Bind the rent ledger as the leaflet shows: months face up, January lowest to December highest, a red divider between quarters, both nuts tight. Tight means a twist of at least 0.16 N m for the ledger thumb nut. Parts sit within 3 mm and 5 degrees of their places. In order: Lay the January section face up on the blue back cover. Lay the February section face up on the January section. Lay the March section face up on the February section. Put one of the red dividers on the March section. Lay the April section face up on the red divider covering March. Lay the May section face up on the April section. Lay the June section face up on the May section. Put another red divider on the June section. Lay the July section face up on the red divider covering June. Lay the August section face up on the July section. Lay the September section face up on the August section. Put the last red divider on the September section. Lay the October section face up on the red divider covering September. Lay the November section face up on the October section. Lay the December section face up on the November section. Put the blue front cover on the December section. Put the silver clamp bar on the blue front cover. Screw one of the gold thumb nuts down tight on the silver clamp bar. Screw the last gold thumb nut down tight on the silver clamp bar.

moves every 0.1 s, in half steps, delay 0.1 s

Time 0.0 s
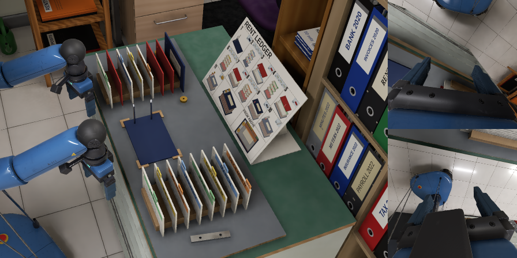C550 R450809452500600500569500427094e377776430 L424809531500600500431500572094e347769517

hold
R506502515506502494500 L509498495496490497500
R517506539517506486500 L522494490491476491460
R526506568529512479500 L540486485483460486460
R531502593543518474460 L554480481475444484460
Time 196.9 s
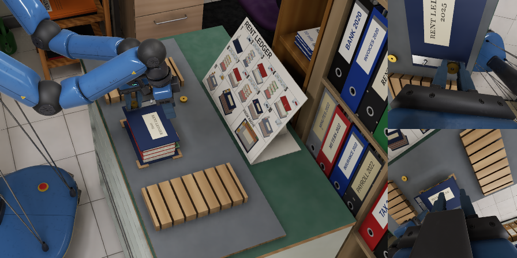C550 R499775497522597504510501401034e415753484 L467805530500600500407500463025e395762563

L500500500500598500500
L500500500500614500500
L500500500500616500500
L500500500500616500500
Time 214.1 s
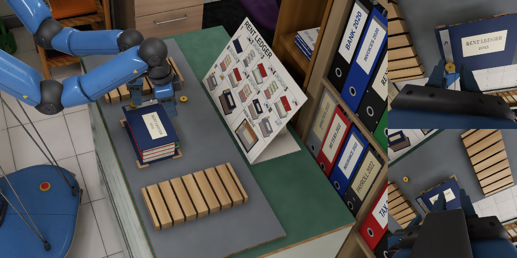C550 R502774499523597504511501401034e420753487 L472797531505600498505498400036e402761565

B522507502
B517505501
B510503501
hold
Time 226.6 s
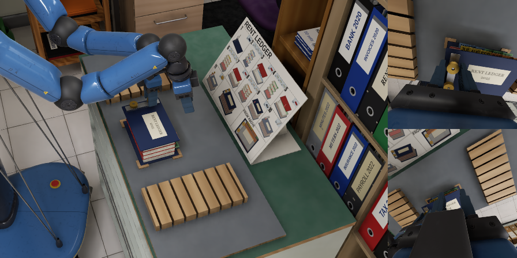C550 R512775504522597504511501401034e428753490 L480805536500600500566500425031e408762568

L499500498500384500500
L498500501500384500500
L500500500500384500500
L500500500500384500500
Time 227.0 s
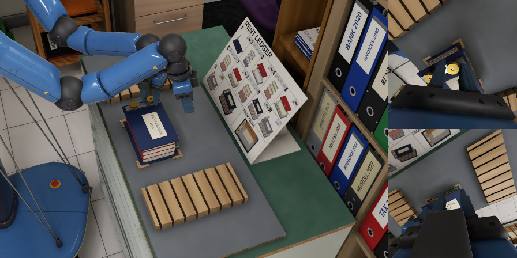C550 R512775504522597504511501401034e428753490 L480805536500600500600500503031e408762568

L500500500500384500500
L498500501500384500500
L498500501500384500500
L500498500500384500500
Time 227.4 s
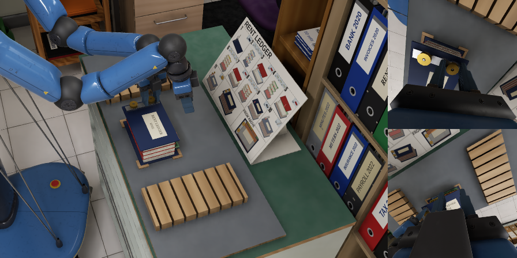C550 R512775504522597504511501401034e428753490 L480805536500600500569500572031e408762568

L500498500500386500500
L500500500500386500500
L500500500500384500500
L500498500500382500500
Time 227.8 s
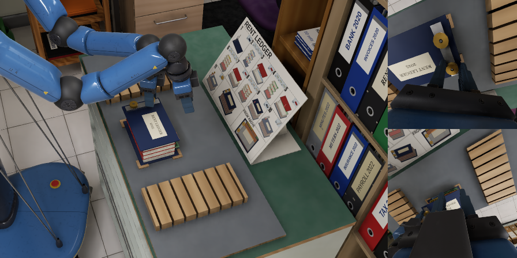C550 R512775504522597504511501401034e428753490 L480805536500600501489499599031e408762568

L497500499500384500500
L497500499500384500500
L500500500500384500500
L500498500499384498500
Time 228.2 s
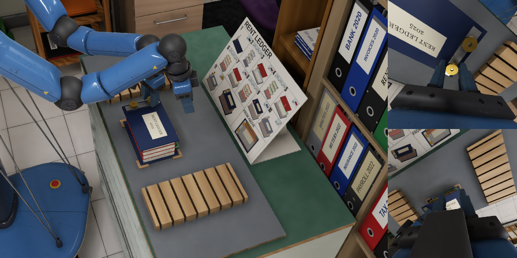C550 R512775504522597504511501401034e428753490 L480805536500600501416499554031e409762568

L500500500499384498500
L500500500500384500500
L500498500500392500469
L500498500500432500500
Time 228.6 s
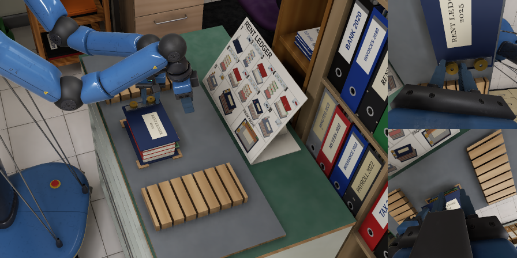C550 R512775504522597504511501401034e428753490 L480805536500600500404500472031e409762568

L498500501500482500500
L500500500500542500500
L500500500500592500500
L499500498500612500500
